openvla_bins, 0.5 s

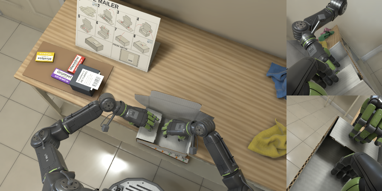R 138 195 1256, -2 45 90, -95 -30 13, 51, tips 15 14 124, 21 79 125, 4 80 125, -13 79 122, -27 82 109. L 5 143 1217, 32 44 84, -89 -16 43, 44, tips 15 -15 124, 21 -73 126, 4 -74 125, -12 -75 121, -28 -105 102. Base. Camera 2058, 0 -37 -93

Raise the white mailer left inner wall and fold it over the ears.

128 128 128 128 128 128 150 128 128 128 128 128 128 128 128 128 128 128 128 128 128 128 126 132 140 145 82 147 85 128 123 127 128 131 127 128 128 127 128 133 128 128 128 128 128 128 128
